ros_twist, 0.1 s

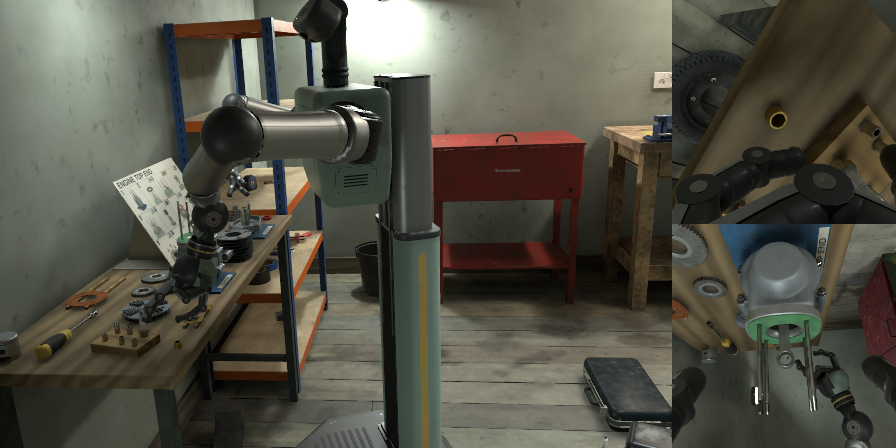R 374 -274 225, 24 67 -70, -94 34 0, 99, tips 0 -59 145, 23 100 132, 0 57 147, -23 103 129. L 464 228 61, 36 7 -93, 92 16 37, 48, tips 0 71 145, 23 39 43, 0 6 136, -23 40 39. Base. Camera 378 1495 596, -19 -94 -27, -98 21 -5

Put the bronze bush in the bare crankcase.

right_twist: {linear: {x: 0.000, y: 0.000, z: 0.000}, angular: {x: 0.00, y: 0.00, z: 0.00}}
right_gripper: {position: 0.099}
right_thumb: {thumb_x: 0.000, thumb_y: 0.000, thumb_z: 0.000}
right_index: {index_x: 0.000, index_y: 0.000, index_z: 0.000}
right_middle: {middle_x: 0.000, middle_y: 0.000, middle_z: 0.000}
right_ring: {ring_x: 0.000, ring_y: 0.000, ring_z: 0.000}
left_twist: {linear: {x: 0.000, y: 0.000, z: 0.000}, angular: {x: 0.00, y: 0.00, z: 0.00}}
left_gripper: {position: 0.045}
left_thumb: {thumb_x: 0.000, thumb_y: 0.000, thumb_z: 0.000}
left_index: {index_x: 0.000, index_y: 0.000, index_z: 0.000}
left_middle: {middle_x: 0.000, middle_y: 0.000, middle_z: 0.000}
left_ring: {ring_x: 0.000, ring_y: 0.000, ring_z: 0.000}
cmd_vel: {linear: {x: 0.000, y: 0.000}, angular: {z: 0.00}}
